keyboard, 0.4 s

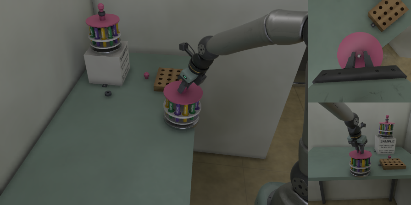R 103 609 851, -30 91 29, 69 0 72, 24. Base. Camera 767, -1 62 78, 100 2 0

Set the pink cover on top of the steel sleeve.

> f3 z16
